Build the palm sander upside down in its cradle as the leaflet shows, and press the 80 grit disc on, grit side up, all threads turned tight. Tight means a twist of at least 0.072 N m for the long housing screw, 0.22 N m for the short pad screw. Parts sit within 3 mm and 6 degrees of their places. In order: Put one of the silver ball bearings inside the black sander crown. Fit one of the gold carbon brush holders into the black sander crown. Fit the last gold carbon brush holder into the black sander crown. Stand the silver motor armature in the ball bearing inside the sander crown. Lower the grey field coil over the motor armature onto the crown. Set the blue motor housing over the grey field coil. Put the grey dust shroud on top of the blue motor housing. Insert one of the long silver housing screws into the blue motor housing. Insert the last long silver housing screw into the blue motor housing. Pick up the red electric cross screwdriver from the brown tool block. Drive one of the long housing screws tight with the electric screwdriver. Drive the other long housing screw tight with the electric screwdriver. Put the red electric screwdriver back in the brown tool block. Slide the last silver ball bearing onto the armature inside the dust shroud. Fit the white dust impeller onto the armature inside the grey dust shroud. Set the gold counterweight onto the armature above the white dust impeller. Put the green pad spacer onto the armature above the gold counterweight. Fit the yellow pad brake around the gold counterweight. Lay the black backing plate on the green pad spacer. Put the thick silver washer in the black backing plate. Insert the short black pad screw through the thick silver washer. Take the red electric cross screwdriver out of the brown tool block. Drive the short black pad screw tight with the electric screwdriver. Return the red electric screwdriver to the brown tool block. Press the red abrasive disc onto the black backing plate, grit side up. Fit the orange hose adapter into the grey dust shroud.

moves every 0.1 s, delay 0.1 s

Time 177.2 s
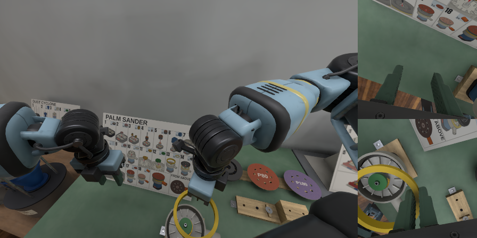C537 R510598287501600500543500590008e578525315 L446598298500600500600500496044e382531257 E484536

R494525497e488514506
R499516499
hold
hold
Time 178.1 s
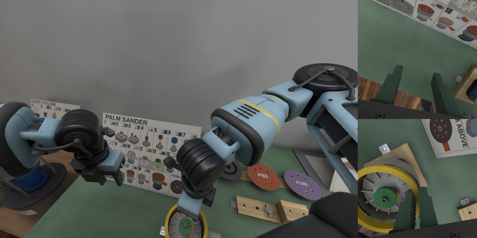C537 R507607286500600500543500590008e574530317 L446598298500600500600500496044e382531257 E484536

R499504501
R500504500
R500504500
R500504500
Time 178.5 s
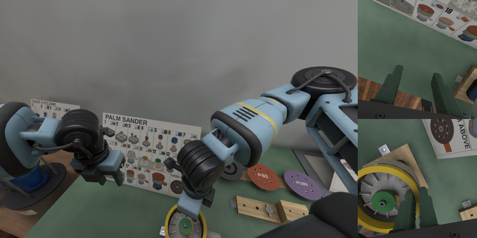C537 R507609286499600500543501590008e575531317 L446598298500600500600500496044e382531257 E484536

R500504500
R500503500
hold
hold
R500500500
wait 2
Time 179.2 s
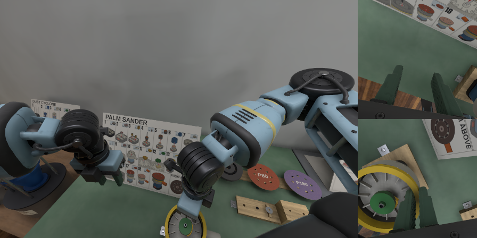C537 R507610286499600500543501590008e575532317 L446598298500600500600500496044e382531257 E484536

hold
R500500500500500500513
hold
hold
hold
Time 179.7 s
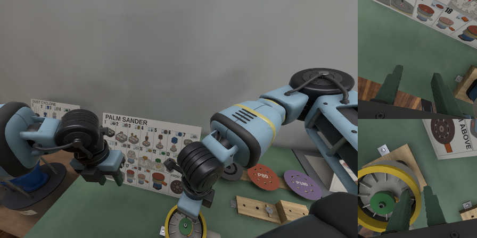C537 R507610286499600500543501590021e575532317 L446598298500600500600500496044e382531257 E484536

R500497500
R500488500
R500478500
R500468500
R500465499500500499500
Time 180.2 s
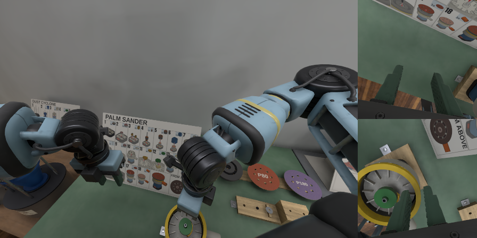C537 R507603286499600500543501590021e577527316 L446598298500600500600500496044e382531257 E484536

R501469500
R500479500500500499500e502484495
R500490500e499490497
hold
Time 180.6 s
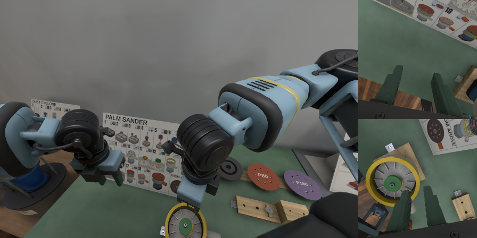C537 R507591286500600500543500591021e578520314 L446598298500600500600500496044e382531257 E484536

hold
hold
B500502497
B499506489
B498511480
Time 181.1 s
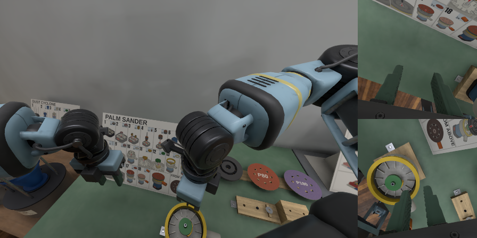C537 R507591286500600500542500591021e578520313 L446598298500600500600500496044e381531257 E484536

B497516472
B497520464
B496524456
B496528450
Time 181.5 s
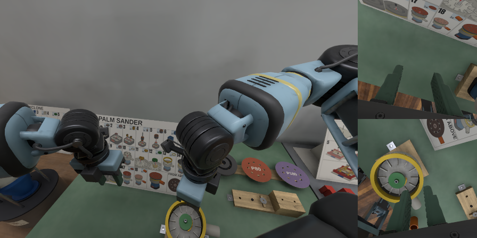C537 R507591286500600500543500591021e578520312 L446598298500600500600500496044e381531258 E484536

B496531445
B495533440
B495535436
B495536433
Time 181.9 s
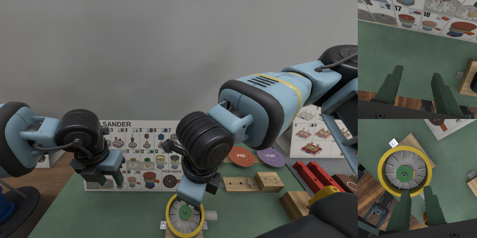C537 R507591286500600500543500591021e579520311 L446598298500600500600500496044e381531259 E484536

B495537432
B495537433
B495536434
B496535436
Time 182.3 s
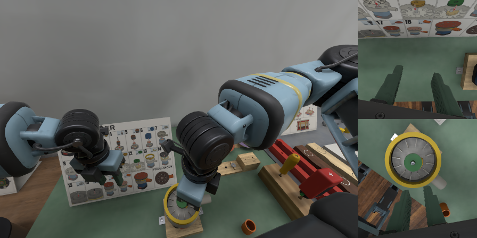C537 R507591286500600500543500591021e579521311 L446598298500600500600500496044e381531259 E484536

B496533441
B496530446
B496527451
B496523458
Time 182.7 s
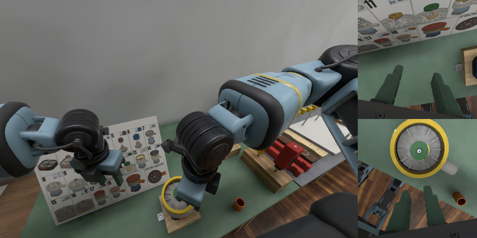C537 R507591286500600500543500591021e578520312 L446598298500600500600500496044e382531258 E484536

B496519465
B497515472
B498511481
B499505490
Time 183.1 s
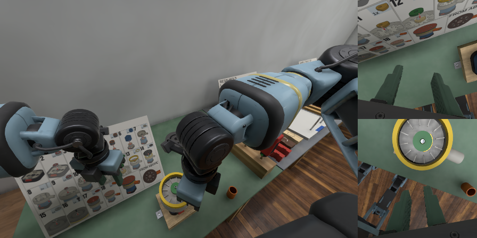C537 R507591286500600500542500591021e578520313 L446598298500600500600500496044e382531257 E484536

hold
hold
hold
hold
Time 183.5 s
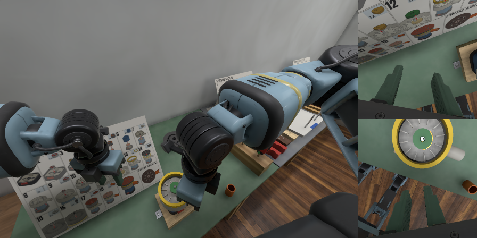C537 R507591286500600500542500591021e577520314 L446598298500600500600500496044e382531256 E484536

hold
R498498512500504500503 L494486498
R496498526500510501509 L486471497
R493505540501521502500 L474460494
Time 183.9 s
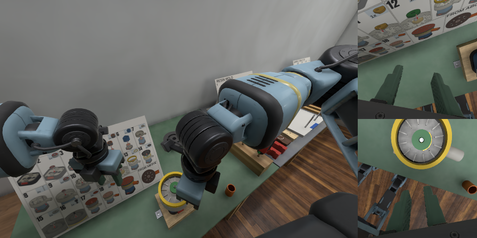C537 R507590289500600500547500588029e579521314 L444594298500600501600500496044e380529253 E484536

R491513550502531502508e503508502 L464456490
R491516552503537502500e499505502 L460456489
R491516549504539502508 L462461490499500500500
R492515547504540502500 L471480493
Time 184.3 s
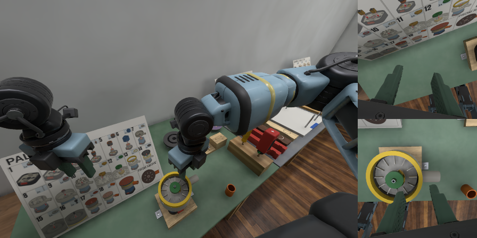C537 R503596310498600503582500557044e579525315 L429575294500600501600500496044e371523239 E484536

R493515545504540502508 L481500495
R494515544504540501500e485504504 L491505498
R493514543504540500508 L497502500
R494514543505540500500
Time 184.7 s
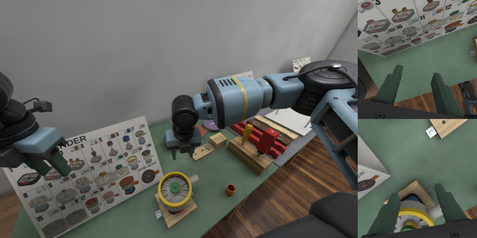C537 R500603330500600508600500500060e572528317 L422573292500600500600500496044e369525235 E484536

R494515544505540500500
R494516546504539499500e470513505
R493517547503538498500e465513503
R493518545503534499500
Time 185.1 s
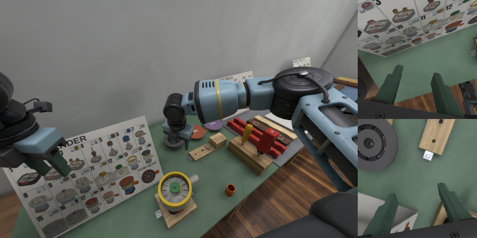C537 R497610350508599511582499443062e560534319 L421573292500600500600500496044e369525236 E484536

R493519542503529499500
R495521536502522499500
R496522527501511499500
R497519516
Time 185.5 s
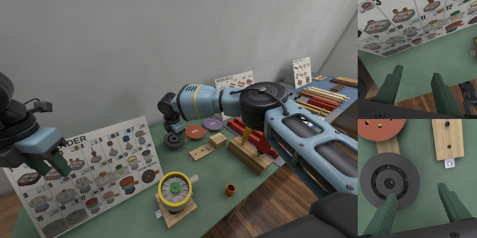C537 R495619367515599509553499415062e545545318 L421573292500600500600500496044e369525236 E484536

R498510506
hold
R499500500
hold
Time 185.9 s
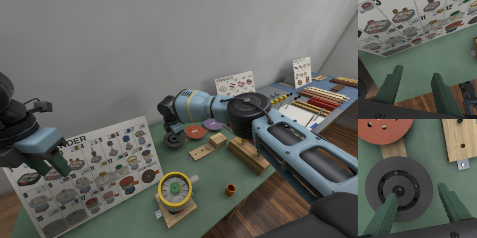C537 R494623370515598509553499415062e543547318 L421573292500600500600500496044e369525236 E484536

hold
R501507501
R502514501
R502516501
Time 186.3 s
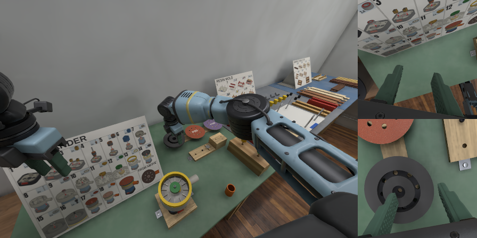C537 R494626370515598509553500415062e543549318 L421573292500600500600500496044e369525236 E484536

R501513501
R501508501
hold
hold
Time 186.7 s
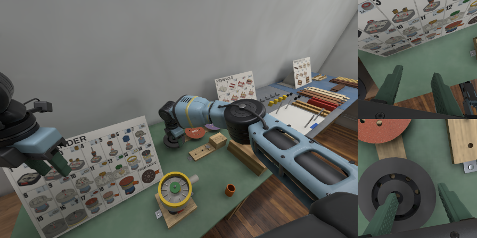C537 R495630370515598509553500415062e542552317 L421573292500600500600500496044e369525236 E484536

hold
R500501500
R501502500
R501503499
R499503499
R498503499500500502500e500498501
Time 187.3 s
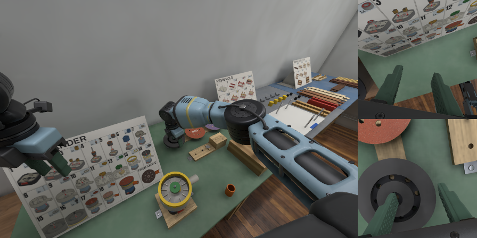C537 R495631370515598509553500415062e542552317 L421573292500600500600500496044e369525236 E484536

R498502499499500504500
R499501499497500505500
R499502499495500506500
R500503500495500507500
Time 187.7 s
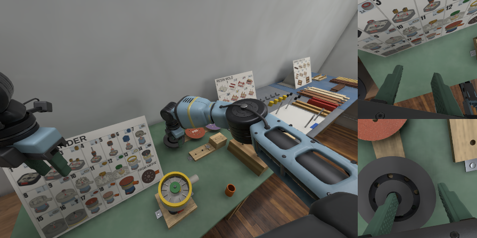C537 R494631369509599506553500415062e544553318 L422573292500600500600500496044e369525236 E484536

R500503500496500507500
R500503500497500506500
hold
hold
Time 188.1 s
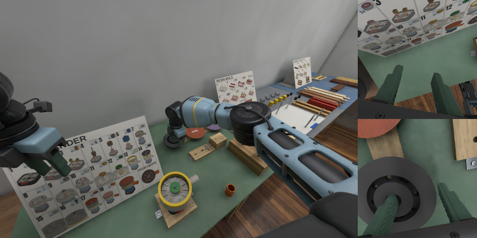C537 R494633369500600500553500415062e547554318 L422573292500600500600500496044e369525236 E484536

hold
R500500500500500500480
hold
hold
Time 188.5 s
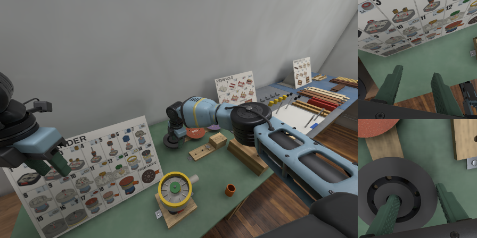C537 R494633369500600500553500415056e547554318 L422573292500600500600500496044e369525236 E484536

hold
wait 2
R500488499500501500500
R500475497500502500500
R500464488500507500500
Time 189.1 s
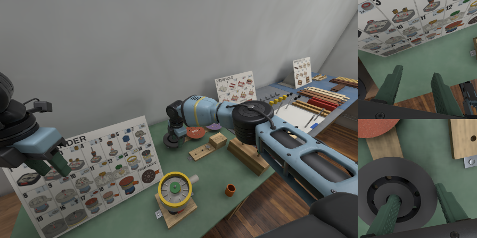C537 R494627369500600500551500414055e549551319 L422573292500600500600500496044e369525235 E484536

R501461475500513500500e524466502
R502464462500519500500e528464500
R502472451500522500500e529469498
R502478444499524500500e525474497
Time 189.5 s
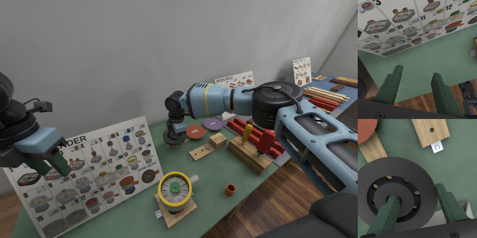C537 R495612354500600501528501404055e561537319 L421573292500600500600500496044e369525236 E484536

R502481442499525500500e521475495
R501479442500525501500e516475494
R501480442500524501500e511478494
R502485443499521500500e508480494 Le500498499
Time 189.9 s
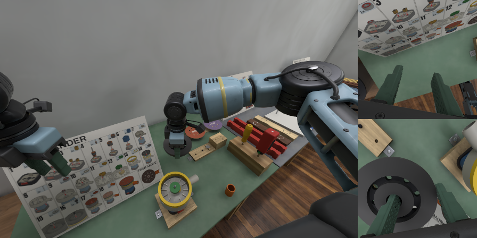C537 R496603329500600501491501400055e569526317 L422573292500600500600500496044e369525236 E484536

R502489447499517500500e502481494
R501499461499510500500e500490497
R501509475499504500500
R500509489
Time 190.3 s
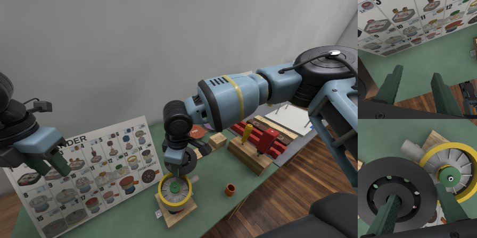C537 R496602311500600500475500403055e569522316 L422573292500600500600500496044e369524236 E484536

hold
hold
hold
R497500488
R494500476
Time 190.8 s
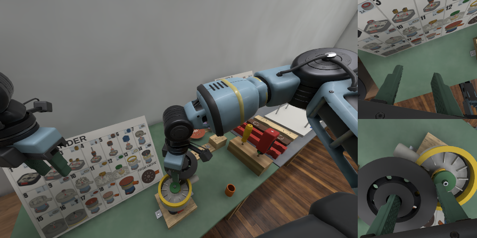C537 R496603310500600500475500403055e568522316 L422573292500600500600500496044e369524235 E484536

R491500467500499499500
R490500463
R492501468499499500500e483495499
R495503478499499500500e488496499
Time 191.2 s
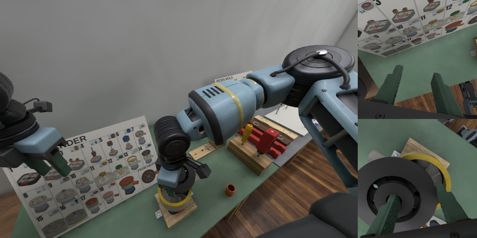C537 R493603295501600500476500403055e561520315 L422573292500600500600500496044e369524235 E484536

R498502489
R499500497
hold
hold
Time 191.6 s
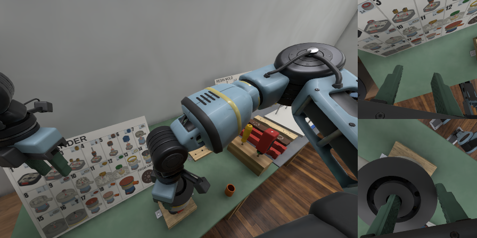C537 R492604291501600499476499403055e559520315 L421574292500600500600500496044e369524236 E484536

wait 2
R500501500
R500503501
R500505501
R500505500
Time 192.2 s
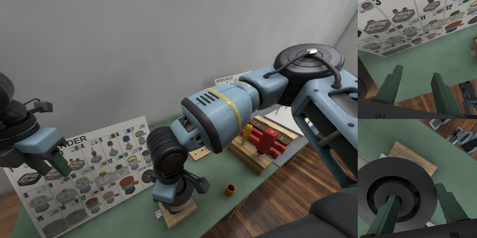C537 R492605291501600499476499403055e559521316 L421573292500600500600500496044e369524236 E484536

R500504500
hold
hold
R500500500
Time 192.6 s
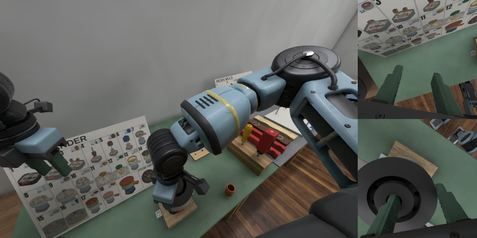C537 R492606291501600499476499403055e558521316 L421573292500600500600500496044e369524235 E484536

hold
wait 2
R500500500500500500510
R500500500500500500504
R500497500
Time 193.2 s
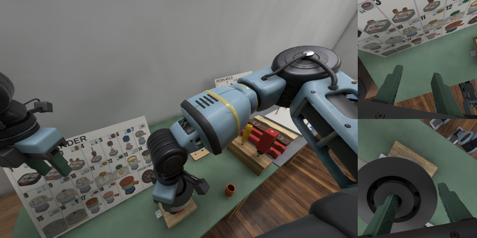C537 R492606291501600499476499403059e558521316 L421573292500600500600500496044e369524236 E484536

R500491500
R500484500
R501480501
R503478504500501500500
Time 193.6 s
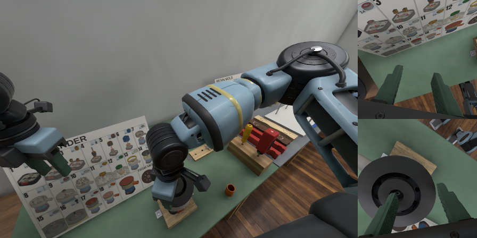C537 R492600291501600499476499403059e560519315 L421573292500600500600500496044e369524236 E484536

R508477513500503500497
R514480524500506500500
R522491537500509500495e532500497
R528503545500512500491e533505497
